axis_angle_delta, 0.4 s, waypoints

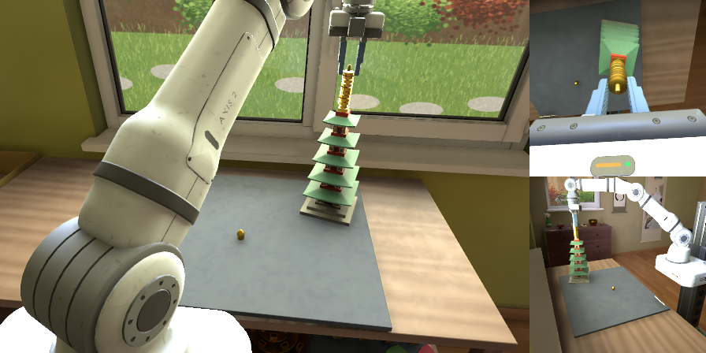R 674 -284 404, -1 0 -100, -5 -100 0, 25. Base. Camera -159 -167 600, 86 7 -51, 10 -99 2

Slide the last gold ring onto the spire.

position: 0.0 0.0 0.0; gripper: 3.6
base: 0.0 0.0 0.0
